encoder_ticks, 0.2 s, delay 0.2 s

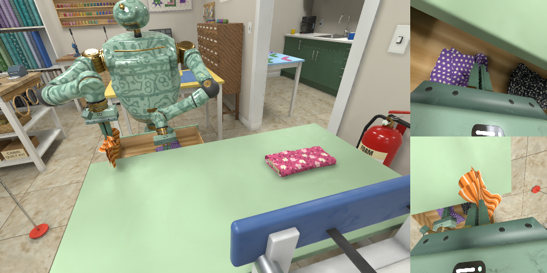R joints 81 32 -65 94 123 -133 106, 526 -170 947, 0 0 -100, -2 -100 0, 4. L joints 75 16 -114 104 58 -94 147, 431 47 727, 47 4 -88, 18 -98 5, 3. Torso joints 288. Base. Camera 1294 47 1338, -84 19 -51, 25 97 -5
2966,2416,1304,3114,3453,537,3250,4,2905,2226,746,3235,2704,983,3722,3,288,0,0,2048

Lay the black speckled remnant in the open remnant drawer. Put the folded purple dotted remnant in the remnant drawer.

2966,2416,1304,3115,3454,537,3251,6,2952,2232,747,3307,2746,934,3724,0,288,0,0,2048
